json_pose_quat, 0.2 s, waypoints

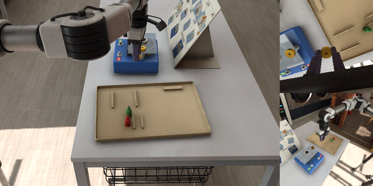R 730 142 144, -1 1 -100, -36 -93 0, 25. Base. Camera 534 -769 750, 17 75 -64, 98 -22 0
{"arm": {"position": [0.730, 0.142, 0.144], "rotation": [0.002, -0.983, 0.184, 0.005], "gripper": 0.025}, "base": [0.000, 0.000, 0.000]}

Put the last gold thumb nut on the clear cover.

{"arm": {"position": [0.747, 0.195, 0.146], "rotation": [0.001, -0.998, 0.058, 0.005], "gripper": 0.000}}
